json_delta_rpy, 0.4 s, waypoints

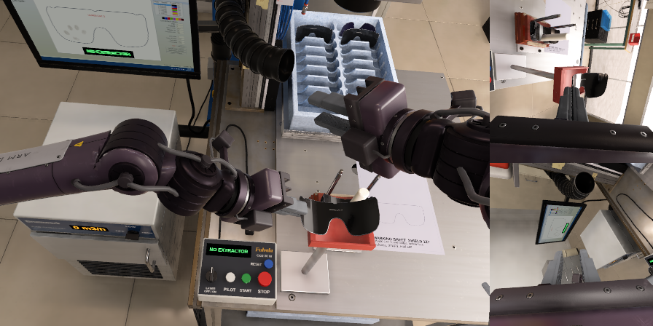R 498 -391 534, 68 55 -49, -27 -43 -86, 26. L 419 -384 378, 16 -79 -59, 0 -59 80, 1. Camera 166 -275 909, 53 -3 -85, 4 -100 6

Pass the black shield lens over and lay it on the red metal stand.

{"right": {"position": {"x": 0.4, "y": 0.7, "z": -0.3}}, "left": {"position": {"x": -0.6, "y": -7.0, "z": -4.5}, "rotation": {"roll": -0.2, "pitch": -0.1, "yaw": 0.2}}}
